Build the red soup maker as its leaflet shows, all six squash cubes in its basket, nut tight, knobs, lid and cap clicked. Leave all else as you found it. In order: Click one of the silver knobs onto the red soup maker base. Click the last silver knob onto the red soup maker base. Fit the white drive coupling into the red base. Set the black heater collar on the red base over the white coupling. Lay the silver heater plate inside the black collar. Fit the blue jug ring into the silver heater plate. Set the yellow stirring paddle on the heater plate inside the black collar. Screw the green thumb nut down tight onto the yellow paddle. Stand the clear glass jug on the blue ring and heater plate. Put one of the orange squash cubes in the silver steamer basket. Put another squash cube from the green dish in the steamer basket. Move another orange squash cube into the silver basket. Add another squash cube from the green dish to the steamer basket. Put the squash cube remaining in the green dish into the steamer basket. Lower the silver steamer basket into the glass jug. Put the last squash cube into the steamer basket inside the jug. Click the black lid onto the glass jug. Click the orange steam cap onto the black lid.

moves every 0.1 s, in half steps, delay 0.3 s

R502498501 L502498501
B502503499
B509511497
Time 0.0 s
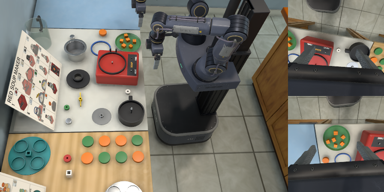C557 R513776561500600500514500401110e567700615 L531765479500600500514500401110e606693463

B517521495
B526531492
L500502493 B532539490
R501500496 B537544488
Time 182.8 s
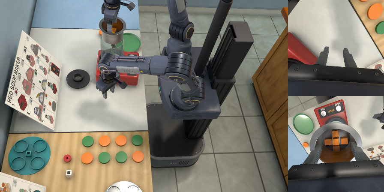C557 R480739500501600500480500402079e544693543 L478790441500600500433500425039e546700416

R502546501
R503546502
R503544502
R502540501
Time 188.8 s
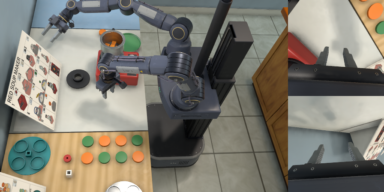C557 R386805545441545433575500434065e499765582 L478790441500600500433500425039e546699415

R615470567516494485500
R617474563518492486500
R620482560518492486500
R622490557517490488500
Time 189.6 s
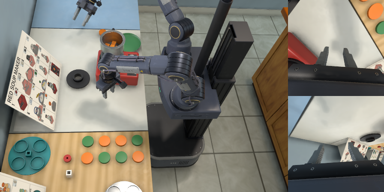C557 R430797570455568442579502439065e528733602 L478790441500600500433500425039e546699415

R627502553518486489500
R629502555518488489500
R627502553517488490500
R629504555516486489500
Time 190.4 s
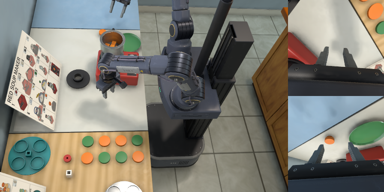C557 R483799594475586456589504455065e561710598 L478790441500600500433500425039e545700416

R626504555517486490500
R628510556518488489500
R620522550517488490500
R608548543514488491500
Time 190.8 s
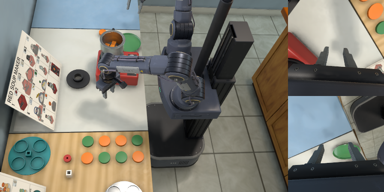C557 R510800606484593466593503463065e569702588 L478790441500600500433500425039e545700416

R586570532512490494500
R560588520508492496500e516530549
R543600512507494498500
R535606506506494499500
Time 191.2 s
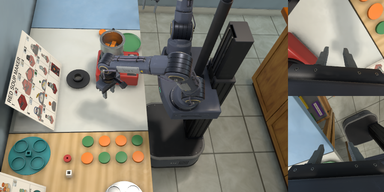C557 R534808616493597476596500471065e572698582 L478790441500600500433500425039e545700416

R531604506506494499500
R529600504506494499500
R525588504506494499500
R520570500
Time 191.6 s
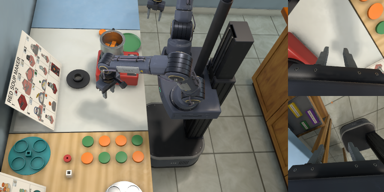C557 R543832619495598480597500477065e575710598 L478790441500600500433500425039e545700416

R514542501504498498500
R507520500
hold
R503498500
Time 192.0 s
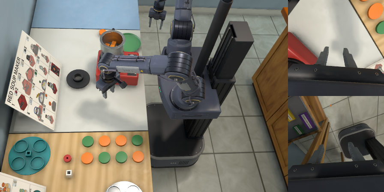C557 R547848620496598482598500480065e574719607 L478790441500600500433500425039e545700416

hold
R502500494500504500500
R500510483500514500500
R500520467500526500500
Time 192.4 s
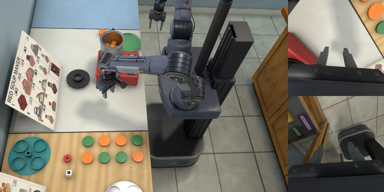C557 R548849620497598483598500480065e574720608 L478790441500600500433500425039e545700416

R497532450500542500500
R497542438503552500500
R496546432503558500500
R496548429501560498500
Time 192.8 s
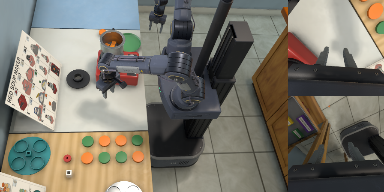C557 R547853614494598484592499462065e572721609 L478790441500600500433500425039e545700416

R497548430501560498500
R498546433501558498500
R498544436501554498500
R500540440501550498500
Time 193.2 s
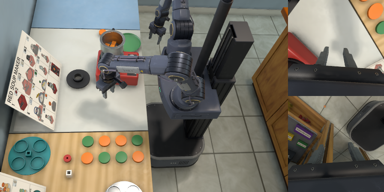C557 R546864599489599489567499426065e562729613 L478790441500600500433500425039e545700416

R501530456503538500500
R502518471503524500500
R501508486501512498500
R501502496
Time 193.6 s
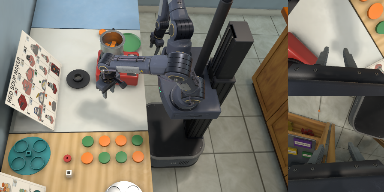C557 R546872588487599494539499408065e556739618 L478790441500600500433500425039e545700416

hold
hold
hold
hold
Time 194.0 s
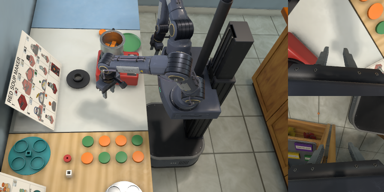C557 R546874585487599496531500405065e554744619 L478790441500600500433500425039e545700416

R500500500
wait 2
R499500502499500502470 L501494498
R498514513500498500500 L501474498503500502500
R498532529501496498500 L500448500505500506500
R498552543502492497500 L498420499508500509500
R497568558502490497500 L496398499510500510500
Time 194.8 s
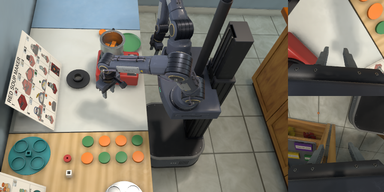C557 R545875587487599496532500405065e554745619 L478788441499600501433500425039e547699415

R493574565502490494500 L494386498510500510500
R495576566502490494500 L495386496510500513500
R493578570504490495500 L495382496510500513500
R495576566504490495500 L496386499512500511500
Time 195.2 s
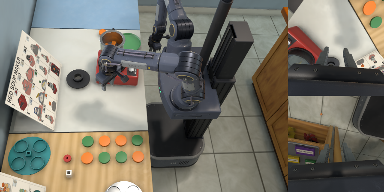C557 R544887596489599496537500407035e552752621 L477771441493600506433500425039e553697414

R494576568504488495500 L494384498512500511500
R494576568504488495500 L495386496510500513500
R495578569504490495500 L497386498510500513500
R495574566504490495500 L497398498510500510500
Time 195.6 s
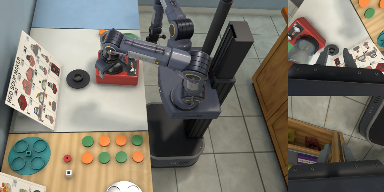C557 R542904611494600497545500410035e548766622 L476746441484598514433500425039e561695414

R493572565504490495500 L497420498507500508500
R493566560502490497500 L497446498505500506500
R495550546504492498500e494560485 L498472499503500502500
R497532530504496498500e492540487
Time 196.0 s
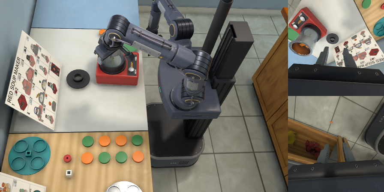C557 R541923627498600498553499415035e547786621 L474722441475594522433500426039e560695415

R496514515e498520493 L502500497
Re503506500
R502498501
hold
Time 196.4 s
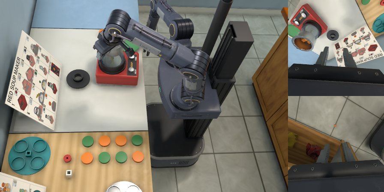C557 R540931634500600500556500417035e547795619 L474718441475594523433500426039e559695415

R501498498
hold
hold
L504498495
hold
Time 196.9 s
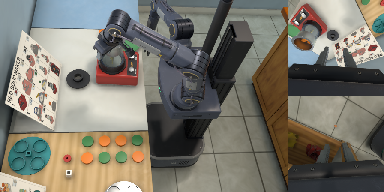C557 R540931635500600500556500417035e547796619 L474718441475594523433500426039e559695415

hold
hold
R500500500 L504502498
R500504500e497506500 L504506498e501508498
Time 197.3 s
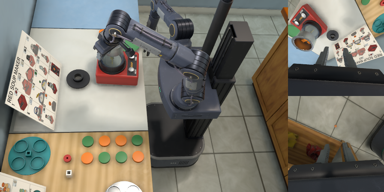C557 R540931635500600500556500417035e547796619 L474718441474594523433500426039e559695415

R501512498e497514500 L504512498e500516500
R501518498e498520499 L501520498e497522500
R503524500e500526500 L503526500e500528500
R503532500e500534500 L504532498e500536500
R501540498e500542500 L504538498e500542500
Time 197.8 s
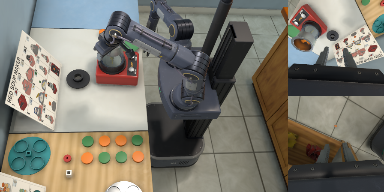C557 R540932635500600500556500417035e547797619 L474720440474594523433500425039e560696415

R500544500e501546498 L502544497e501542498
R500550500e502552497 L502552497e504540498
R501546498e501548498 L504548498e506538499
R501540498e500542500 L503540500e502540501
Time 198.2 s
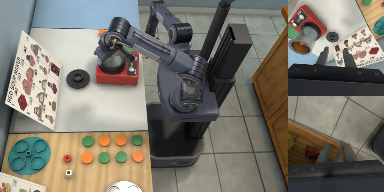C557 R540941635500600500556500417035e547807619 L474728441474594523433500425039e560706415

R500540500e500542500 L501540498e500542500
R500540500e498542499 L502542497e498542499
R501538498e500540500 L502538497e500542500
R502536501e500538500 L504538498e500540500
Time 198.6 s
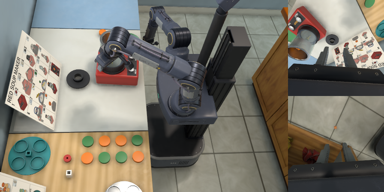C557 R540950635500600500556500417035e547815618 L474737441474594523433500426039e560712415

R502538501e500540500 L503540500e500542500
R501540498e500542500 L502540497e500542500
R501540498e500542500 L502540497e499542502
R501542498e500544500 L504542498e500542500
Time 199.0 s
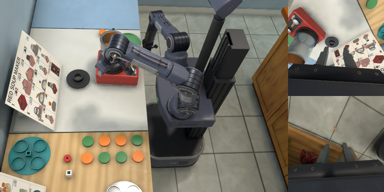C557 R540959635500600500556500417035e547824618 L474746441474594523433500426039e560721414

R500538500e500540500 L503540500e500542500
R500538500e500540500 L502540497e500542500
R500536500e500538500 L501536498e499540502
R501540498e500542500 L504538498e500542500
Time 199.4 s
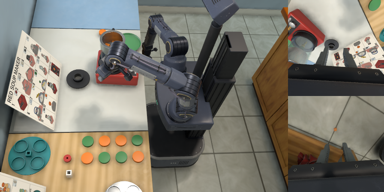C557 R540968635500600500556500417035e547833618 L474755441475594523433500426039e560730414

R501542498e500544500 L504542498e501542498
R500542500e500544500 L502544497e501544498
R500538500e500540500 L501540498e499542502
R500536500e499538502 L501538498e499542502
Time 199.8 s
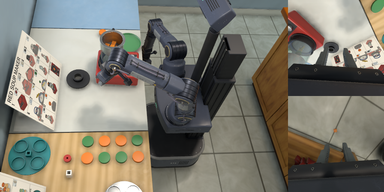C557 R540978635500600500556500417035e547844618 L474765441474594523433500426039e560741414

R500540500e500542500 L503540500e500542500
R500540500e500542500 L504540498e501542498
R501540498e500542500 L502542497e501542498
R502538501e500540500 L502540497e500542500
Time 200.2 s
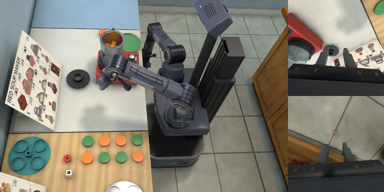C557 R540985635500600500556500417035e547850619 L474773441474594523433500426039e560748415

R500540500e500542500 L503540500e500542500
R500540500e500542500 L503540500e500542500
R501540498e500542500 L501540498e500542500
R501538498e500540500 L502538497e500540500
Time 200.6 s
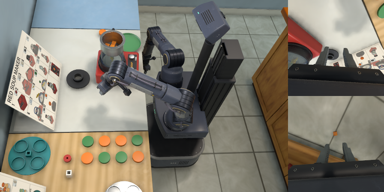C557 R540995635500600500556500417035e547860618 L474782440474594523433500425039e560757414

R500540500e500542500 L504540498e502540501
R500542500e500544500 L504542498e502542501
R500538500e500540500 L501540498e500542500
R500536500e499538502 L501538498e498542499
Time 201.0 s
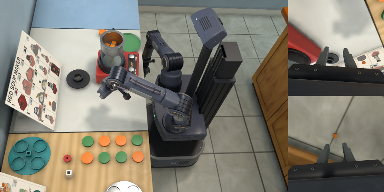C557 R540999635500600500556500417035e547868618 L474791441474594523433500426039e560766414

R500538500e500540500 L501540498e500542500
R500540500e500542500 L501540498e500540500
R500538500e500540500 L504538498e500540500
R500532500e499532502 L504532498e497542500
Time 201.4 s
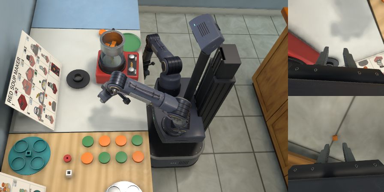C557 R540999635500600500556500417035e547877619 L474800441474594523433500425039e560775414

R500524500e498526503 L501524498e496540502
R500518500e499520502 L501520498e496530502
R500510500e500512500 L501512498e500514500
Re500506500 Le501504498
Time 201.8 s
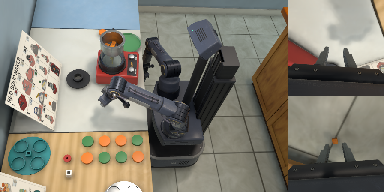C557 R540999635500600500556500417035e547887619 L474808441474594523433500425039e560786415

hold
hold
R494522498500494500500
R488544496500488500500
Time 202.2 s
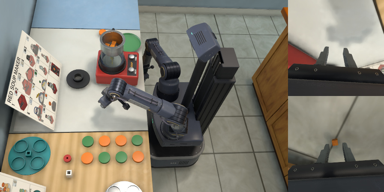C557 R540999635500600500556500417035e547888619 L474810441474594523433500425039e559787415

R485552494500488500500 L503500500
R488548496500492500500
R493544500
R499536502
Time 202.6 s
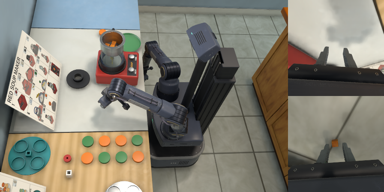C557 R538999634500600500561500421035e546896616 L474811441475594523433500425039e559787415

R500520500
hold
hold
R500498500502500501466
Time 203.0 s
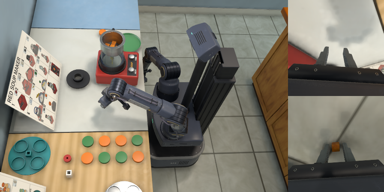C557 R537999634501600499562499421035e548905612 L474811441474594523433500426039e560787415

hold
hold
hold
hold
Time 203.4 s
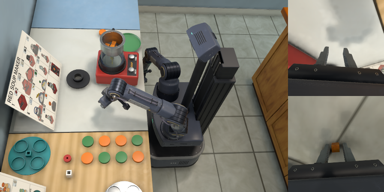C557 R537999634500600500562500421035e548905612 L474811441474594523433500426039e560787415

hold
R500496500
R503476500
R507454500
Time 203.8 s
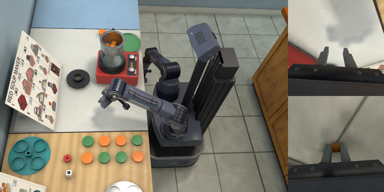C557 R537999634500600500562500421020e548905612 L474811441474594523433500426039e560787415

R520438503
R532432504
R532442504
R525456504
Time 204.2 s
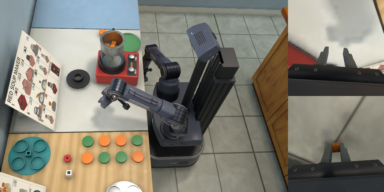C557 R538999634500600501562500422020e547900615 L474811441474594523433500426039e560787415

R514476501
hold
hold
hold
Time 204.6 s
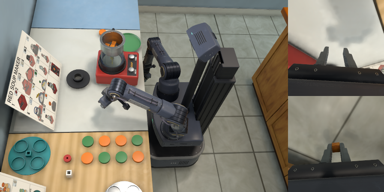C557 R544999635500600500562500421020e551885621 L474811441474594523433500426039e559787415

R502498501
R502492501 L502492497
R500484500e500486500 L502484497e500486500
R500478500e498480499 L501478498e503476500
R500470500e498474499 L503472500e503468500
